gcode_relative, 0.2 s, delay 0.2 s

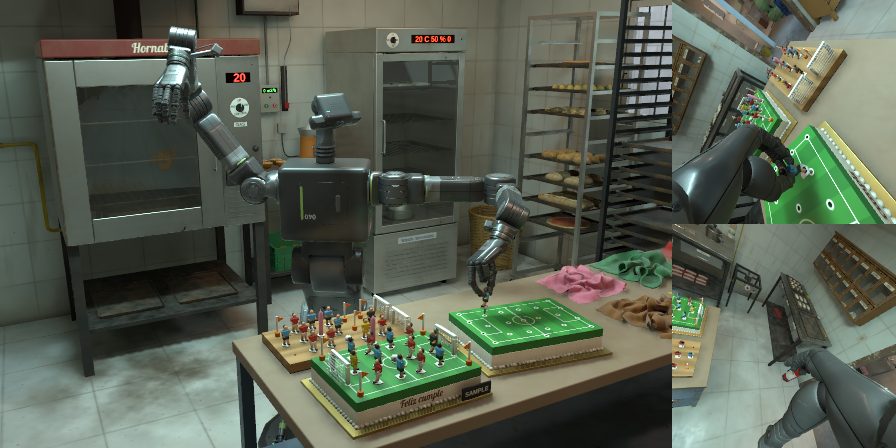R 375 -333 591, 0 0 -100, 100 0 0, 96, tips 15 -12 123, 21 106 124, 4 106 125, -13 107 122, -28 104 102. L 393 477 136, 27 14 -95, -43 90 1, 7, tips 15 -36 124, 24 -58 125, 6 -58 125, -10 -43 56, -22 -42 51. Base. Camera 1995 283 756, -96 -12 -26, -12 99 -1

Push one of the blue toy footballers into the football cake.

T2 G91 G1 X-0.1 Y-0.5 Z-6.2 A0.0 B0.0 C0.0 S0.0
